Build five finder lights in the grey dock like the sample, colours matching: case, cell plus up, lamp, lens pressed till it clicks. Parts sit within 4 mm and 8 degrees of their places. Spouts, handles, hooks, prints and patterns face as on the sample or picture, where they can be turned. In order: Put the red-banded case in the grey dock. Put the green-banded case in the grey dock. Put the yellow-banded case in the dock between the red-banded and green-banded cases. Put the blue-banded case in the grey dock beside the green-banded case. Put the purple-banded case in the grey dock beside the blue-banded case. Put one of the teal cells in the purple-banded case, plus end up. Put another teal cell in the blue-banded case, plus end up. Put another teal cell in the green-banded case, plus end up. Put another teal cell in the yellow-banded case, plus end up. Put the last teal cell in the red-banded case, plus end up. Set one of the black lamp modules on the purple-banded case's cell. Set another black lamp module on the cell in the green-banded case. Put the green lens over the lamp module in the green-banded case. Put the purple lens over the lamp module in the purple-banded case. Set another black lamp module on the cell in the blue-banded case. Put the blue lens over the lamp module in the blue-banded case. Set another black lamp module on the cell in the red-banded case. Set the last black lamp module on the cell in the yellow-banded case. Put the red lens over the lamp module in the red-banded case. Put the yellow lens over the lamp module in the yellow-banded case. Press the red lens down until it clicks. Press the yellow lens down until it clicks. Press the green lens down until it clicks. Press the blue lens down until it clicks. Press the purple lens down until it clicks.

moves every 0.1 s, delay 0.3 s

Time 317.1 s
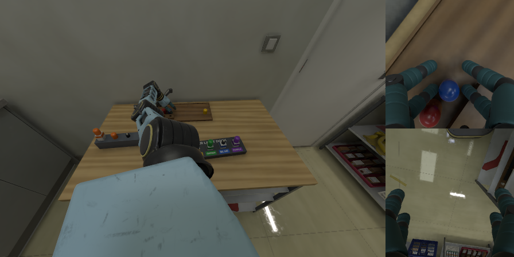C547 R599585211500600500472500596112t519434631i519566631m481566631r481434631e573524139 L461643431537588529562500422029t519522631i519477631m481477631r481524631e457580342 E574547

Lt500493497i500511496m500512496r500489496
Lt500501500i500499500m500501500r500497500
Lt500503501
Lr500497501
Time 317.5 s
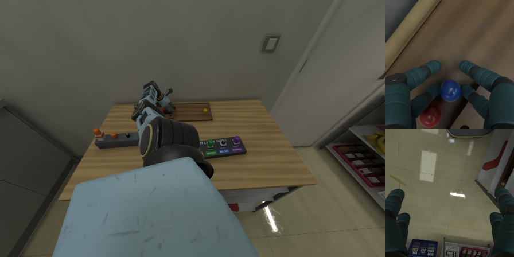C547 R599585211500600500472500596112t519434631i519566631m481566631r481434631e573524139 L461643432537588529562500422019t519518630i519483630m481480631r481522631e457580342 E574547

hold
Lr500496500
L499493499
L499482499r500496499
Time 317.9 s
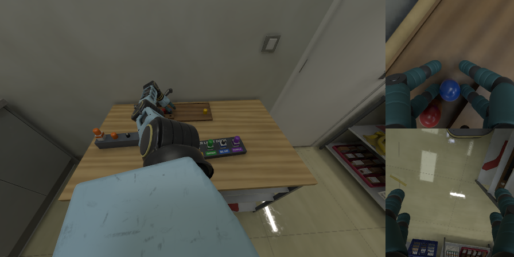C547 R599585211500600500472500596112t519434631i519566631m481566631r481434631e573524139 L461643432537588529562500422021t519519631i519481630m481479631r481521632e457580342 E574547

L505469494500503500500m500503499
L514458485500508500500
L525455474500514500500m500504499e473503479
L535460464500519500500r500496498
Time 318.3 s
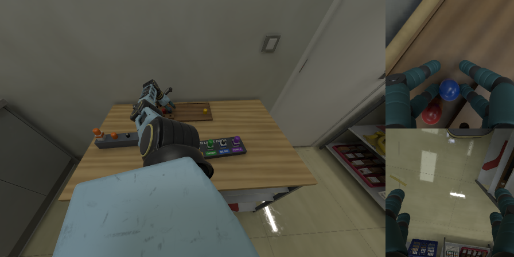C547 R599585211500600500472500596112t519434631i519566631m481566631r481434631e573524139 L461640432537588529562500422022t519519631i519481631m481479632r481521632e456580341 E574547

L543469456500522499500m500505499
L548477453500523499500
L550482451499523499500
L551485451499523499500m500505499r500495499
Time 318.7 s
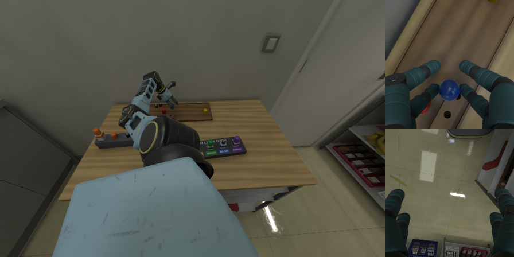C547 R600585211500600500472500596112t519434631i519566631m481566631r481434631e574524139 L470627424540589524549501413022t519519631i519480631m481479631r481520631e448581335 E574547

L551488450499523499500e495507488
L551490450499523499500m500506498e496505491
L551492449499524499500e498504494
L551493449499524499500e501504497
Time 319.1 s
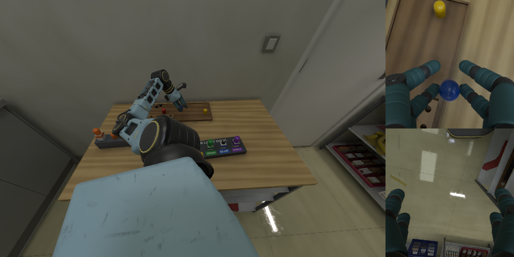C547 R599585211500600500472500596112t519434631i519566631m481566631r481434631e573524139 L487621408544589513526501403022t519519631i519480631m481479631r481520631e444585328 E574547

L551495449499524499500e503504500
L551496448499523499500r500494498e505503503
L552498449499523499500m500506499e507502506
L551499449499523499500e509500510
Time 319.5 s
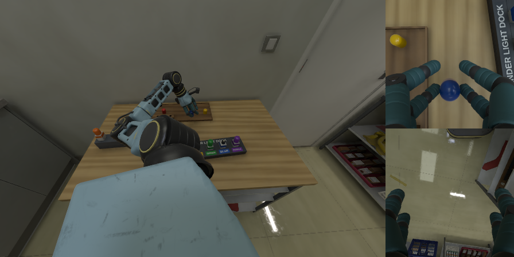C547 R599585211500600500472500596112t519434631i519566631m481566631r481434631e574524140 L504618392546589501500501400022t519519631i519480631m481480631r481521631e443587326 E574547

L551500449499524499500
L551502448499524499500r500494498
L551504449499523499500m500507498r500493498
L550507450499523499500
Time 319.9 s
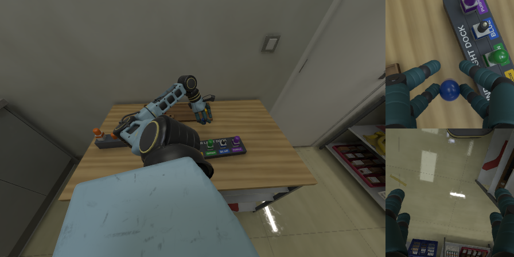C547 R599585211500600500472500596112t519434631i519566631m481566631r481434631e573524140 L521618375545589489474501403022t519519631i519480631m481480631r481520631e444587327 E574547

L543510457499520499500
L532514467499515499500
L519514479500509499500
hold
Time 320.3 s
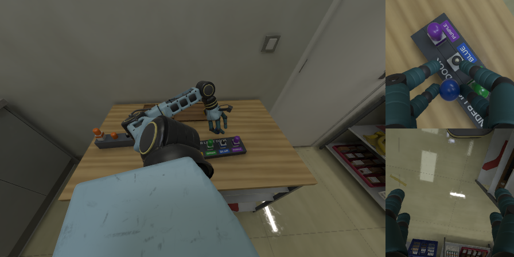C547 R599585211500600500472500596112t519434631i519566631m481566631r481434631e573524140 L538620358540589477450500413022t519519631i519480631m481480631r481520631e449586333 E574547

L502504496500502499500
Lm500508497r500492498
L500500499
hold
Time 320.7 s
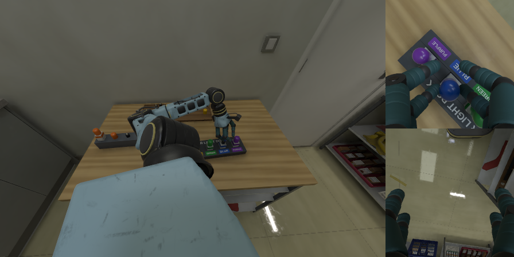C547 R599585211500600500472500596112t519434631i519566631m481566631r481434631e573524139 L544624352538588473441500419022t519519631i519480631m481480631r481520631e453586336 E574547

hold
L498501498
L498502498
Lr500491498
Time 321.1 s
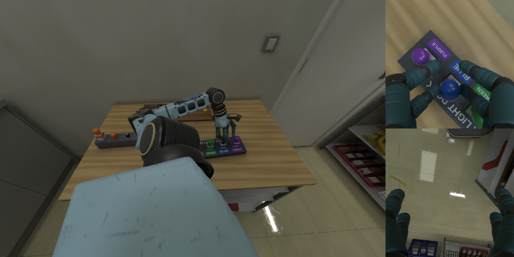C547 R599585211500600500472500596112t519434631i519566631m481566631r481434631e573524139 L544624352538588472441500419022t519519631i519480631m481480631r481521631e454586337 E574547

Lm500508498
L499502499
L499504499
L499506499r500491497
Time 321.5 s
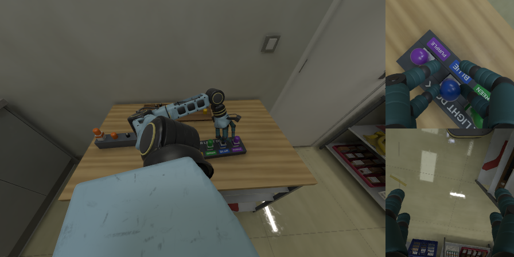C547 R599585211500600500472500596112t519434631i519566631m481566631r481434631e573524140 L544625351538588472441500419022t519519631i519480631m481480631r481520631e453586336 E574547

L499508499m500508498e499498501
L499509499
L499510499r500491497
L499510499m500509498
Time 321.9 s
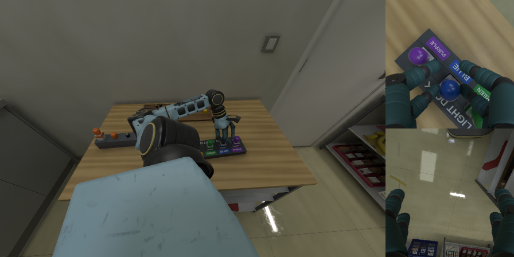C547 R599585211500600500472500596112t519434631i519566631m481566631r481434631e573524139 L544626351538588472441500419022t519519631i519480631m481480631r481520631e453586336 E574547

L499510499r500491497
hold
hold
hold
